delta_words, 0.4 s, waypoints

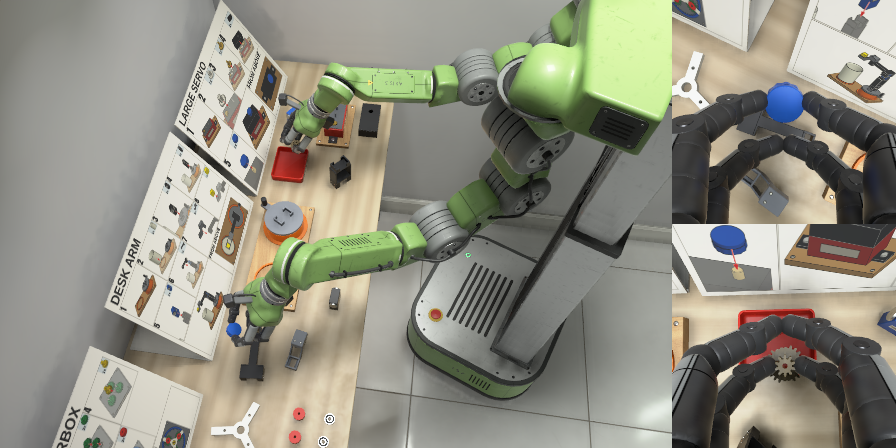R -146 1167 931, -50 86 9, 16 -1 99, 0, tips 18 -7 146, 18 5 146, -18 15 146, -18 -14 147. L -219 1122 417, -51 85 -14, -27 0 96, 23, tips 18 20 146, 18 -19 146, -18 -7 142, -18 7 142. Base. Camera 1276, -2 86 50, 100 3 0

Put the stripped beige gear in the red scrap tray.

R left 6 down 15 near 8 tipnear 1 ccw 3 open 1t500503498i500496498m500496499r500505499 L right 0 close 16t500489496i502516494m500502500r500499499 B500500499
